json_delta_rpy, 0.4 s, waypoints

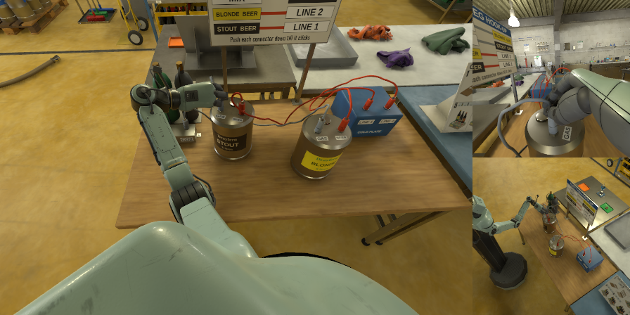R 449 579 302, 75 18 -63, 51 -76 40, 0, tips 23 51 147, 31 61 149, 7 66 150, -13 51 67. Base. Head 49 54. Camera 77 53 798, 38 45 -81, 76 -65 0

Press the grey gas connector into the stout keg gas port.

{"arm": {"position": {"x": 0.0, "y": 0.0, "z": -4.0}, "rotation": {"roll": -0.3, "pitch": 0.4, "yaw": 0.2}, "thumb": {"thumb_x": -0.2, "thumb_y": 23.4, "thumb_z": -11.3}, "index": {"index_x": -4.0, "index_y": -13.1, "index_z": -5.6}, "middle": {"middle_x": -0.1, "middle_y": -16.4, "middle_z": -8.3}, "ring": {"ring_x": 0.0, "ring_y": -0.5, "ring_z": 0.2}}, "base": {"forward": -0.4, "left": 0.0, "turn_left": 0.1}}
